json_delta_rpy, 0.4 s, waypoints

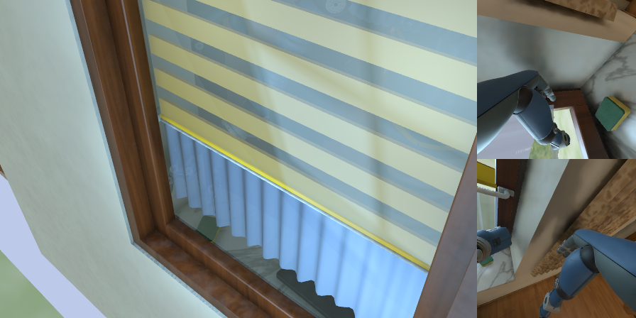R 735 -31 1350, 0 0 -100, 100 0 0, 154, tips 26 -17 196, 37 167 199, 7 168 200, -22 168 194. L 856 318 1094, 32 69 -65, -90 43 1, 74, tips 27 -6 198, 27 -142 200, 11 -70 120, -18 -65 106. Camera 719 1391 2129, -1 -76 -65, -100 4 -4

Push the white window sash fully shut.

{"right": {"position": {"x": 0.5, "y": -0.3, "z": -0.4}, "rotation": {"roll": 0.1, "pitch": 0.1, "yaw": 0.0}}, "left": {"position": {"x": 3.3, "y": 4.0, "z": 0.7}, "rotation": {"roll": 0.2, "pitch": -0.4, "yaw": 0.1}, "grip": 0.49, "thumb": {"thumb_x": 0.2, "thumb_y": -0.5, "thumb_z": 0.0}, "index": {"index_x": -0.8, "index_y": -1.7, "index_z": 0.7}, "middle": {"middle_x": 0.0, "middle_y": 0.0, "middle_z": 0.1}, "ring": {"ring_x": 0.0, "ring_y": 0.0, "ring_z": -0.7}}}
